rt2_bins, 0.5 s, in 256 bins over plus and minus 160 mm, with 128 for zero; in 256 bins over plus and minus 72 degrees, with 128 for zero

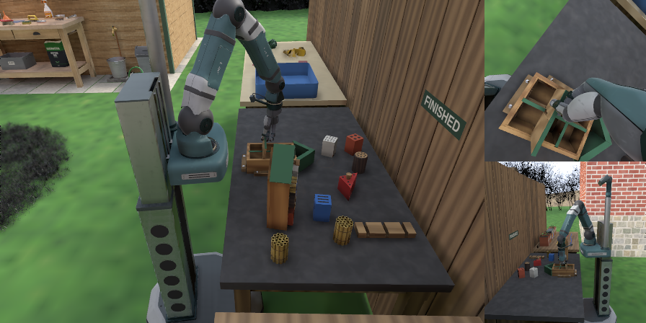R 336 216 935, -20 -57 -80, 26 75 -60, 0, tips 42 53 117, 22 47 121, 5 48 120. Base. Camera 141 -942 1599, 6 83 -55, 100 -9 -3

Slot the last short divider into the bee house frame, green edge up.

0 123 129 114 128 128 130 255 128 128 128 128 128 128 128 128 128 128 128 128
